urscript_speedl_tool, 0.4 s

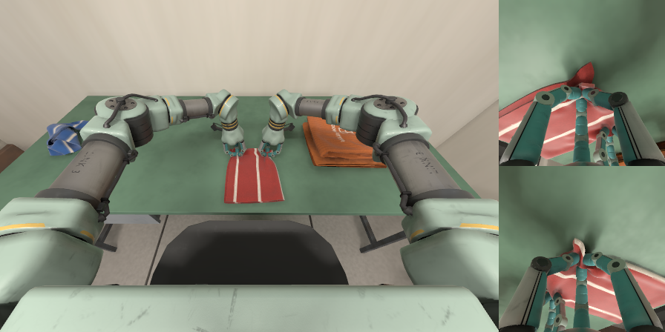R 81 544 492, -11 99 0, 1 0 -100, 7, tips 0 -13 145, 7 5 145, -12 6 145. L -53 543 493, 11 99 1, 0 -1 100, 3, tips 0 9 146, 9 -4 143, -7 -5 146. Base. Head 0 52. Camera 1363, 0 79 61, 100 0 0

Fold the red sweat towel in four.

speedl(in_tool([-0.005, 0.009, -0.054, 0.08, -0.06, -0.01]), a=5) # right
rq_move(198) # right
set_thumb([0.000, 0.000, 0.000]) # right
set_index([0.000, 0.000, 0.000]) # right
set_middle([0.000, 0.000, 0.000]) # right
speedl(in_tool([-0.006, -0.008, -0.055, -0.08, -0.05, 0.01]), a=5) # left
rq_move(188) # left
set_thumb([0.000, 0.000, 0.000]) # left
set_index([0.000, 0.000, 0.000]) # left
set_middle([0.000, 0.000, 0.000]) # left
set_base([0.000, 0.000, 0.000])
set_head([0.00, 0.00])
